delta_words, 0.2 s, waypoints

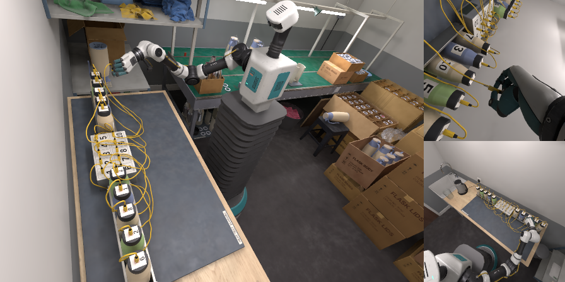R -383 589 998, -90 37 -23, 25 0 -97, 0, tips 18 38 105, 18 59 107, 6 45 62, -10 43 56, -22 42 51. Base. Camera 870, 15 68 71, 98 -21 0

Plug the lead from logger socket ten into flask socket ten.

R left 29 up 6 away 2 open 1t500505498i501495497m500500500r500500500l501498502 B500500500
